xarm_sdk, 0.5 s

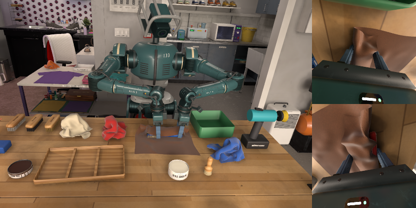R 432 19 17, 0 8 -100, -100 0 0, 70. L 426 127 15, -1 -9 -100, 100 0 -1, 56. Base. Camera 1350 -55 604, -90 5 -43, 3 100 6
right.set_servo_cartesian([431.5, 18.8, 16.6, -180.0, 4.8, -90.2])
right.set_gripper_position(543)
left.set_servo_cartesian([426.4, 126.8, 15.4, -179.3, 5.1, 89.8])
left.set_gripper_position(432)
base.move(0.0, 0.0, 0.0)

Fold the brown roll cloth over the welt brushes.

right.set_servo_cartesian([428.6, 18.8, 16.7, -180.0, 4.8, -90.3])
right.set_gripper_position(634)
left.set_servo_cartesian([426.5, 126.6, 15.4, -179.3, 5.1, 89.8])
left.set_gripper_position(428)
base.move(0.0, -0.2, 0.0)
